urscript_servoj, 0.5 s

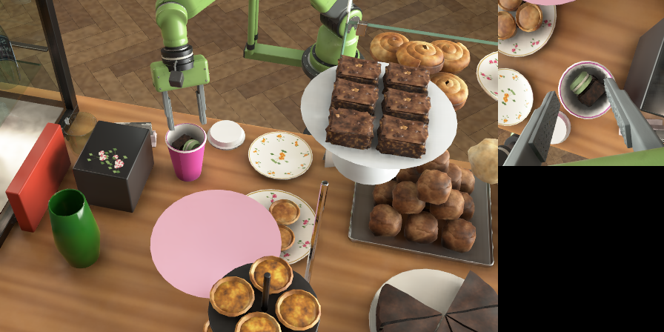R joints 42 34 75 2 76 77, 429 -273 154, 34 19 -92, 49 -87 0, 57. Camera 1327 29 1094, -65 -12 -75, -21 98 3
servoj([0.7367, 0.5993, 1.3166, 0.0423, 1.3303, 1.3525])
rq_move(114)

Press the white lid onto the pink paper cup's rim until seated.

servoj([0.7938, 0.5579, 1.4276, 0.2445, 1.2121, 1.3362])
rq_move(113)
